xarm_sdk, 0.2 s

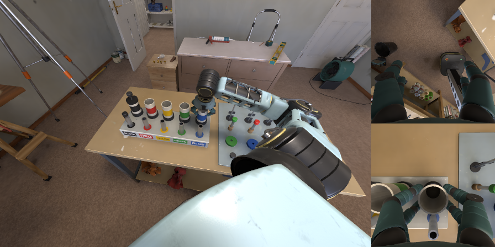R 414 -363 147, 25 -25 -93, -70 -71 0, 36, tips 19 -26 130, 19 26 131, -19 29 132, -19 -29 131. L 442 361 323, 0 0 -100, 0 -100 0, 112, tips 19 66 131, 19 -66 131, -19 -66 131, -19 66 131. Base. Head -35 52. Camera 114 -44 590, 50 -36 -79, -58 -81 0
right.set_servo_cartesian([414.1, -362.7, 146.7, 179.9, -21.0, -44.6])
right.set_gripper_position(277)
right.move_thumb(19.3, -26.1, 130.2)
right.move_index(18.6, 26.5, 131.2)
right.move_middle(-18.6, 29.1, 131.6)
right.move_ring(-18.6, -29.0, 131.2)
left.set_servo_cartesian([442.2, 360.9, 323.1, 180.0, 0.1, 0.0])
left.set_gripper_position(850)
left.move_thumb(18.6, 66.1, 131.0)
left.move_index(18.6, -66.1, 131.0)
left.move_middle(-18.6, -66.1, 131.0)
left.move_ring(-18.6, 66.1, 131.0)
base.move(0.0, 0.0, 0.0)
head.move(-35.5, 51.9)

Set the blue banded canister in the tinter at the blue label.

right.set_servo_cartesian([414.7, -362.0, 149.1, 179.9, -21.0, -44.7])
right.set_gripper_position(431)
right.move_thumb(18.8, -37.1, 131.2)
right.move_index(18.6, 38.0, 131.2)
right.move_middle(-18.6, 39.1, 131.6)
right.move_ring(-18.6, -38.5, 131.2)
left.set_servo_cartesian([442.1, 360.8, 323.3, 180.0, 0.1, 0.0])
